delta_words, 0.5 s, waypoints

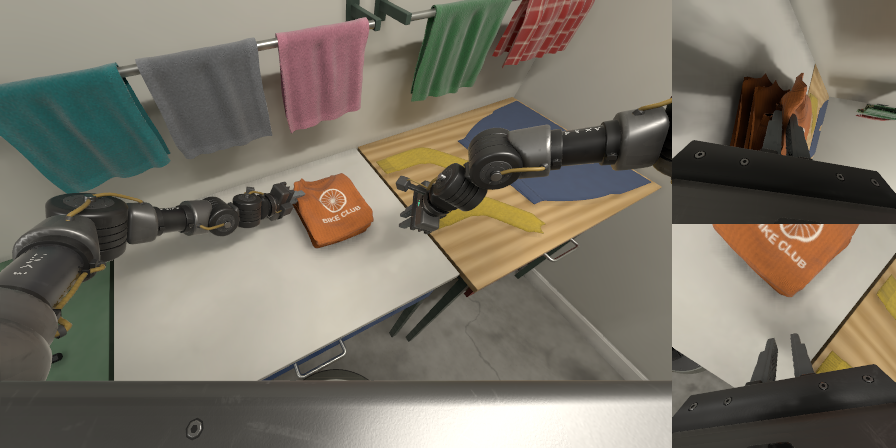R 183 561 415, -27 91 31, 19 -26 95, 20. L -118 642 571, 56 48 68, 45 -86 23, 8. Base. Head 0 54. Camera 1559, 0 81 58, 100 0 0

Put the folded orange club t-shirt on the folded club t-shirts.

R right 0 L left 2 up 3 near 2 tipaway 2 tipright 3 open 15 B500500500
